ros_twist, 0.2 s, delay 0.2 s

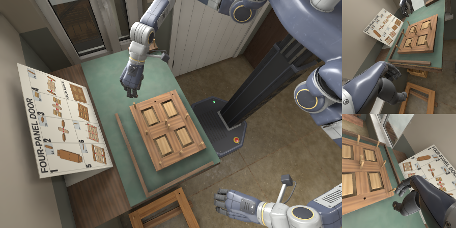R 574 -144 128, 3 0 -100, 72 69 2, 20, tips 15 29 124, 24 65 125, 6 65 125, -10 40 66, -21 39 59. L 434 385 143, 0 0 -100, -71 70 0, 45, tips 14 -17 125, 21 -78 126, 4 -77 126, -13 -78 122, -28 -80 109. Base. Camera 657 256 825, -23 -32 -92, -90 42 8

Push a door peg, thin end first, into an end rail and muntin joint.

right_twist: {linear: {x: -0.136, y: -0.190, z: 0.020}, angular: {x: 0.02, y: 0.03, z: 0.20}}
right_gripper: {position: 0.020}
right_thumb: {thumb_x: 0.000, thumb_y: 0.000, thumb_z: 0.000}
right_index: {index_x: 0.000, index_y: 0.000, index_z: 0.000}
right_middle: {middle_x: 0.000, middle_y: 0.000, middle_z: 0.000}
right_ring: {ring_x: 0.000, ring_y: 0.000, ring_z: 0.000}
right_little: {little_x: 0.000, little_y: 0.000, little_z: 0.000}
left_twist: {linear: {x: 0.000, y: 0.000, z: 0.000}, angular: {x: 0.00, y: 0.00, z: 0.00}}
left_gripper: {position: 0.045}
left_thumb: {thumb_x: 0.000, thumb_y: 0.000, thumb_z: 0.000}
left_index: {index_x: 0.000, index_y: 0.000, index_z: 0.000}
left_middle: {middle_x: 0.000, middle_y: 0.000, middle_z: 0.000}
left_ring: {ring_x: 0.000, ring_y: 0.000, ring_z: 0.000}
left_little: {little_x: 0.000, little_y: 0.000, little_z: 0.000}
cmd_vel: {linear: {x: 0.000, y: 0.000}, angular: {z: 0.00}}
